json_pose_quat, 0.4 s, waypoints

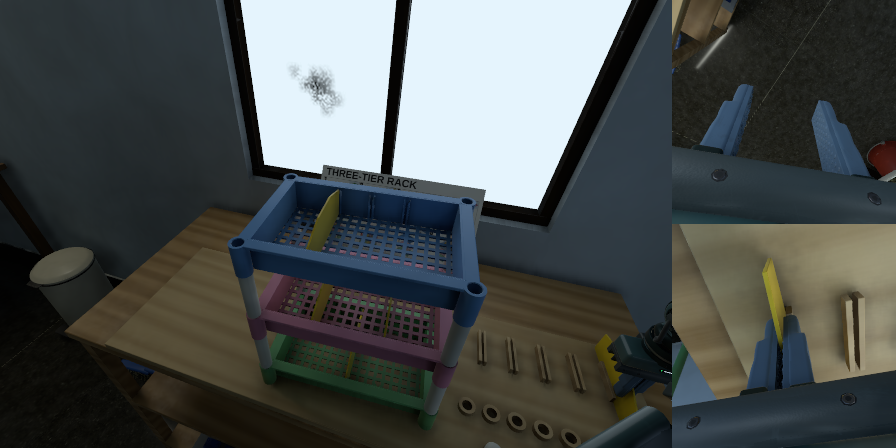R 190 -640 60, 1 0 -100, 64 77 1, 2. L 401 303 392, 1 0 -100, -94 35 -1, 50. Base. Head -22 37. Camera 110 -32 666, 75 -29 -60, -37 -93 0
{"right": {"position": [0.190, -0.640, 0.060], "rotation": [0.002, 0.341, 0.940, 0.003], "gripper": 0.002}, "left": {"position": [0.401, 0.303, 0.392], "rotation": [0.005, -0.569, 0.823, -0.001], "gripper": 0.050}, "base": [0.000, 0.000, 0.000], "head": [-0.376, 0.640]}

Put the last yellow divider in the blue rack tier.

{"right": {"position": [0.192, -0.637, 0.103], "rotation": [0.002, 0.342, 0.940, 0.003], "gripper": 0.000}}
